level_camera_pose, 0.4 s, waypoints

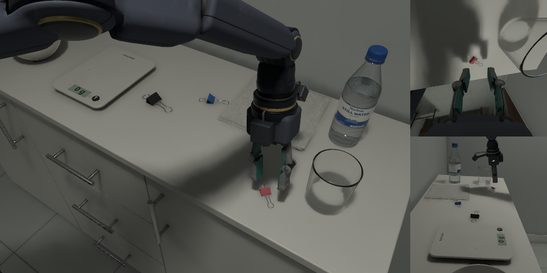R 107 470 362, 5 97 -23, 82 -17 -55, 37. Camera 1329, -1 72 70, 100 1 0
R527617341505597477582483445037

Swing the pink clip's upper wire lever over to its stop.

R526619344512582445599485499037
